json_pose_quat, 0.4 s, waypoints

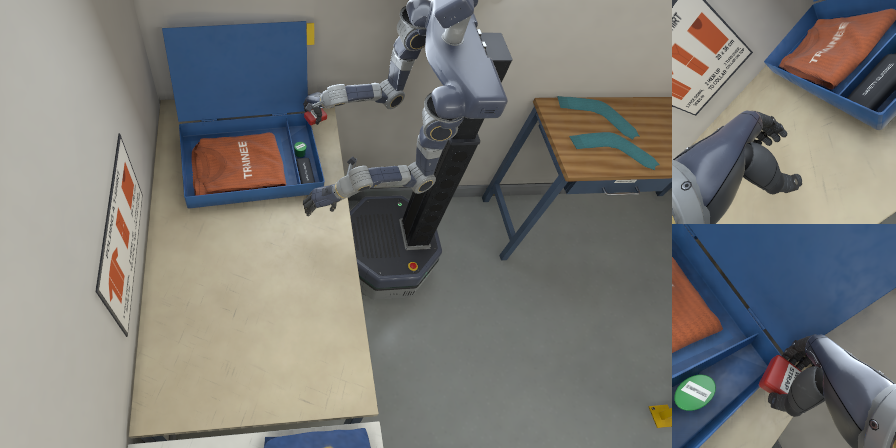R 419 -175 917, 0 -1 -100, 47 -88 1, 50, tips 15 16 124, 21 82 125, 4 81 125, -12 81 122, -27 80 109. L 431 269 927, 0 0 -100, -98 17 0, 63, tips 15 -8 125, 21 -86 126, 4 -85 126, -13 -86 122, -28 -88 109. Base. Camera 643 1292 2462, -14 -52 -84, -99 11 10
{"right": {"position": [0.419, -0.175, 0.917], "rotation": [0.003, 0.970, 0.243, 0.000], "gripper": 0.050, "thumb": [0.015, 0.016, 0.124], "index": [0.021, 0.082, 0.125], "middle": [0.004, 0.081, 0.125], "ring": [-0.012, 0.081, 0.122], "little": [-0.027, 0.080, 0.109]}, "left": {"position": [0.431, 0.269, 0.927], "rotation": [0.002, -0.643, 0.766, 0.000], "gripper": 0.063, "thumb": [0.015, -0.008, 0.125], "index": [0.021, -0.086, 0.126], "middle": [0.004, -0.085, 0.126], "ring": [-0.013, -0.086, 0.122], "little": [-0.028, -0.088, 0.109]}, "base": [0.000, 0.000, 0.000]}

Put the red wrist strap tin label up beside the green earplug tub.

{"right": {"position": [0.450, -0.160, 0.914], "rotation": [-0.001, 0.989, 0.146, 0.000], "gripper": 0.035, "thumb": [0.014, 0.045, 0.116], "index": [0.021, 0.065, 0.123], "middle": [0.004, 0.072, 0.123], "ring": [-0.012, 0.077, 0.121], "little": [-0.027, 0.078, 0.109]}, "left": {"thumb": [0.015, -0.007, 0.125], "middle": [0.004, -0.086, 0.126], "little": [-0.027, -0.088, 0.109]}}
